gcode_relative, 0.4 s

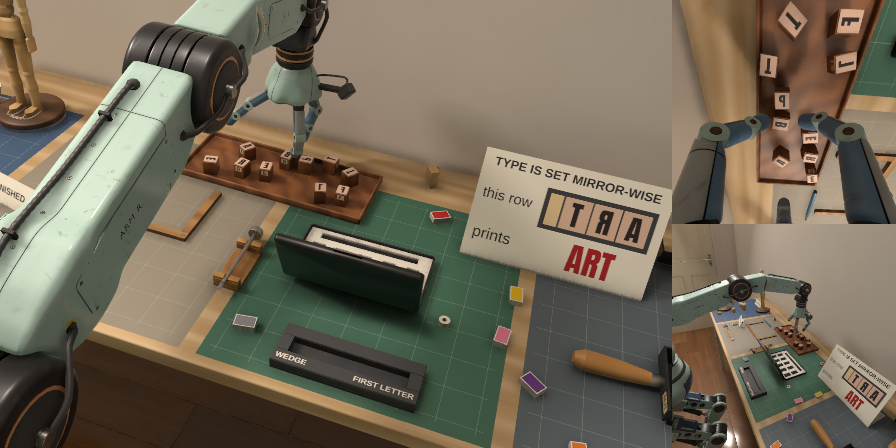R 654 125 67, 0 0 -100, -96 27 0, 95, tips 0 -27 146, 23 13 147, -98 56 127. Base. Camera -178 -365 694, 69 32 -64, 48 -88 7

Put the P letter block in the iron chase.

G91 G1 X4.3 Y-13.0 Z-11.1 A0.6 B-3.0 C0.5 S94.3
